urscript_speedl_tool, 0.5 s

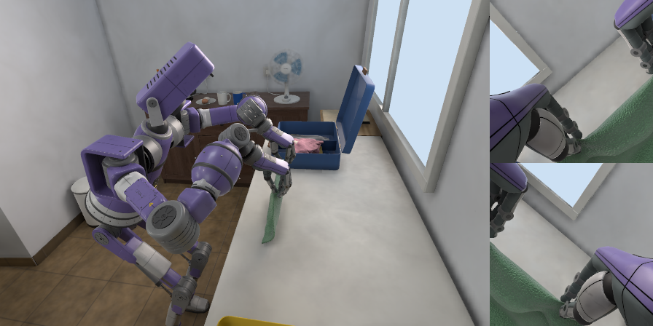R 68 507 718, 9 100 -3, 99 -9 -7, 0, tips 16 36 125, 22 51 126, 1 51 125, -12 47 121. L 103 508 877, 10 99 -2, -93 10 36, 0, tips 14 -38 125, 22 -52 126, 3 -51 125, -12 -47 122. Base. Camera 690, -4 49 87, 100 7 0

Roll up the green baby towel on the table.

speedl(in_tool([-0.011, 0.081, 0.085, 0.06, 0.02, 0.00]), a=5) # right
rq_move(255) # right
set_thumb([0.000, 0.000, 0.000]) # right
set_index([0.000, 0.000, 0.000]) # right
set_middle([0.000, 0.000, 0.000]) # right
set_ring([0.000, 0.000, 0.000]) # right
speedl(in_tool([-0.011, -0.079, 0.084, -0.06, 0.02, 0.00]), a=5) # left
rq_move(255) # left
set_thumb([0.000, 0.000, 0.000]) # left
set_index([0.000, 0.000, 0.000]) # left
set_middle([0.000, 0.000, 0.000]) # left
set_ring([0.000, 0.000, 0.000]) # left
set_base([0.000, 0.000, 0.000])
